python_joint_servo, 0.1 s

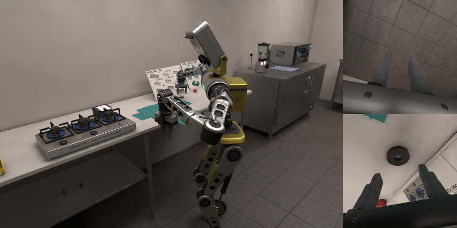R joints 86 99 -107 60 -102 62 -112, 204 -799 54, -7 -40 -91, 98 -18 0, 62. L joints 54 72 -40 128 91 -108 102, 331 300 163, 0 0 -100, -77 63 0, 30. Torso joints 436. Base. Camera 300 1345 702, 0 -93 -37, -100 1 -3
right.servo_j([1.505, 1.725, -1.861, 1.041, -1.785, 1.083, -1.948])
right.gripper.move(0.062)
left.servo_j([0.945, 1.253, -0.705, 2.226, 1.583, -1.892, 1.780])
left.gripper.move(0.030)
torso.move(0.436)
base.move(0.000, 0.000, 0.000)

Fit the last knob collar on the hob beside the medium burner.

right.servo_j([1.500, 1.721, -1.866, 1.039, -1.785, 1.077, -1.938])
